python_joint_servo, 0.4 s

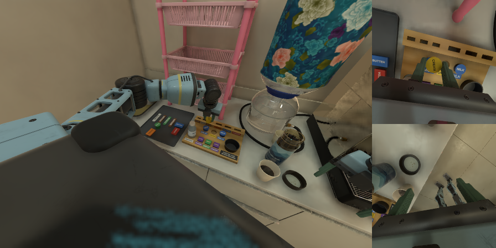R joints 89 43 -77 102 86 -98 92, 450 -216 162, 0 0 -100, -56 -83 0, 100. L joints 89 42 -89 85 71 -77 58, 566 280 98, 27 7 -96, 22 -97 -1, 35. Torso joints 520. Base. Head 39 43. Camera 72 51 549, 57 45 -68, 62 -78 0
right.servo_j([1.546, 0.753, -1.352, 1.781, 1.495, -1.709, 1.607])
right.gripper.move(0.100)
left.servo_j([1.557, 0.733, -1.557, 1.483, 1.236, -1.346, 1.013])
left.gripper.move(0.035)
torso.move(0.520)
base.move(0.000, 0.000, 0.000)
head.move(0.672, 0.753)

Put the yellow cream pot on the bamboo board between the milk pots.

right.servo_j([1.548, 0.754, -1.351, 1.783, 1.496, -1.710, 1.608])
left.servo_j([1.496, 0.640, -1.581, 1.466, 1.171, -1.301, 1.106])
left.gripper.move(0.033)
